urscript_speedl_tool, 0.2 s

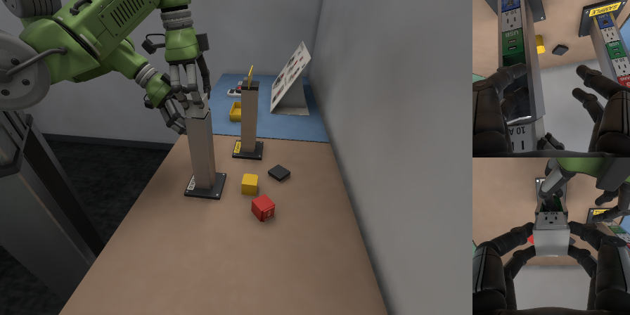R -97 205 510, 12 99 -2, 14 0 99, 38, tips 18 -27 146, 18 28 146, -18 27 146, -18 -27 146. L -114 286 565, 72 69 -12, 31 -17 93, 64, tips 18 40 147, 18 -40 147, -18 -40 147, -18 40 147. Base. Camera 492, 0 60 80, 100 1 0

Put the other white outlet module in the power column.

speedl(in_tool([0.005, 0.003, 0.024, 0.00, 0.00, 0.00]), a=5) # right
rq_move(208) # right
set_thumb([0.000, 0.000, 0.000]) # right
set_index([0.000, 0.000, 0.000]) # right
set_middle([0.000, 0.000, 0.000]) # right
set_ring([0.000, 0.000, 0.000]) # right
speedl(in_tool([0.000, 0.000, 0.000, 0.00, 0.00, 0.00]), a=5) # left
rq_move(124) # left
set_thumb([0.000, 0.000, 0.000]) # left
set_index([0.000, 0.000, 0.000]) # left
set_middle([0.000, 0.000, 0.000]) # left
set_ring([0.000, 0.000, 0.000]) # left
set_base([0.000, 0.000, 0.00])
